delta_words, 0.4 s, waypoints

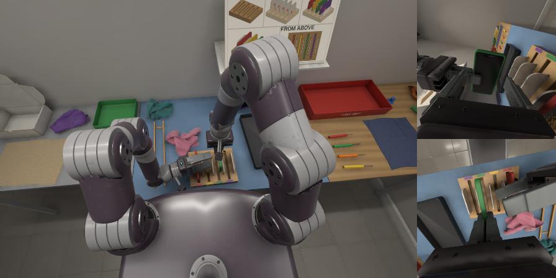R 40 683 339, -1 100 2, -99 0 -12, 8. L -2 706 302, 95 0 32, -1 100 1, 82. Base. Head -3 60. Camera 1673, 0 87 50, 100 0 0

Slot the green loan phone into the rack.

R right 1 down 17 close 8 L left 28 up 12 away 21 tipaway 8 cw 5 tipleft 8 B500500500 E500499
